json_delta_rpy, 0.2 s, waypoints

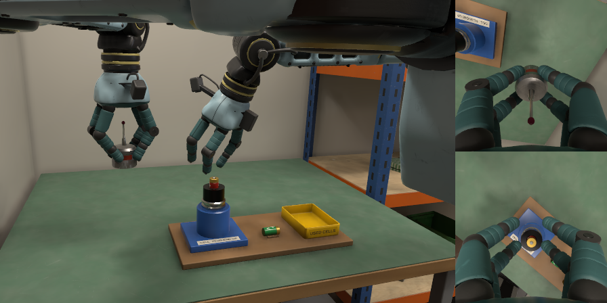R 524 132 170, 34 23 -91, 56 -83 0, 28, tips 19 -22 131, 19 22 131, -19 22 131, -19 -22 131. L 533 280 193, 0 0 -100, -12 99 0, 15, tips 19 15 129, 19 -16 130, -19 -16 129, -19 16 130. Base. Camera -88 381 358, 87 -41 -26, -42 -91 3

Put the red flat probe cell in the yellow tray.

{"right": {"position": {"x": 0.3, "y": 0.0, "z": -11.4}, "rotation": {"roll": 0.1, "pitch": 0.0, "yaw": 0.0}, "grip": 0.24, "index": {"index_x": 0.0, "index_y": 0.1, "index_z": -0.7}, "middle": {"middle_x": 0.0, "middle_y": 0.1, "middle_z": -0.7}, "ring": {"ring_x": 0.0, "ring_y": -0.1, "ring_z": -0.7}}, "left": {"position": {"x": -0.1, "y": -0.1, "z": 0.5}, "grip": 0.00, "thumb": {"thumb_x": -2.4, "thumb_y": -16.3, "thumb_z": -7.1}, "index": {"index_x": 3.0, "index_y": 29.0, "index_z": -16.0}, "middle": {"middle_x": 3.0, "middle_y": 27.1, "middle_z": -15.0}, "ring": {"ring_x": 3.0, "ring_y": -29.0, "ring_z": -16.0}}, "base": {"forward": -0.1, "left": 0.1, "turn_left": 0.0}}
